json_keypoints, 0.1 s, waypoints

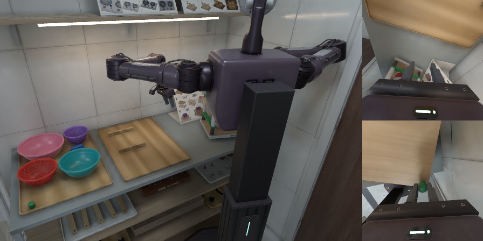R 463 -355 239, 0 0 -100, 23 -97 0, 23. L 507 235 232, 18 -28 -94, 85 53 0, 42. Base. Camera -771 407 823, 86 -16 -48, -17 -98 2
{"right": {"points": [462.5, -354.6, 358.6, 457.7, -334.1, 238.5, 467.6, -375.9, 238.7]}, "left": {"points": [485.6, 268.4, 345.5, 532.9, 250.9, 232.4, 480.6, 218.3, 232.4]}, "base": [0.0, 0.0, 0.000]}

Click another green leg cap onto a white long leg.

{"right": {"points": [461.5, -356.3, 352.7, 459.2, -345.3, 232.8, 464.0, -365.7, 232.6]}, "left": {"points": [485.0, 267.8, 345.9, 532.3, 250.1, 232.8, 479.9, 217.6, 232.8]}, "base": [-0.3, 0.2, -0.001]}
